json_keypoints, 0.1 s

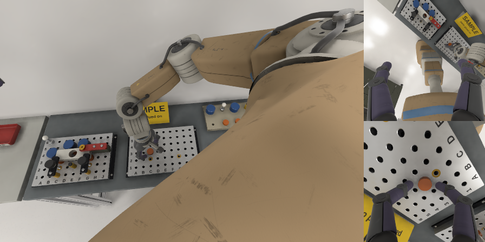R 322 -149 42, -1 0 -100, -5 100 0, 43, tips 0 -30 146, 0 29 146. L 402 77 527, 0 0 -100, 0 -100 0, 126, tips 0 75 146, 0 -74 147. Base. Head -49 60. Camera 60 -51 723, 33 -37 -87, -75 -66 0
{"right": {"points": [323.1, -149.2, 161.7, 323.5, -180.4, 41.7, 320.7, -117.9, 41.7], "thumb": [0.0, -29.9, 146.2], "index": [0.0, 29.3, 146.5]}, "left": {"points": [402.7, 76.7, 646.9, 402.3, 4.0, 526.7, 402.5, 150.1, 527.1], "thumb": [0.0, 74.6, 146.0], "index": [0.0, -74.0, 146.6]}, "base": [0.0, 0.0, 0.000], "head": [-0.852, 1.049]}

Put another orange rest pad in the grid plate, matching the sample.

{"right": {"points": [319.5, -157.6, 178.2, 320.0, -189.0, 58.2, 317.1, -126.2, 58.3], "thumb": [0.0, -29.5, 146.2], "index": [0.0, 29.2, 146.5]}, "left": {"points": [402.7, 77.3, 646.9, 402.5, 4.4, 526.8, 402.5, 150.5, 527.0]}}
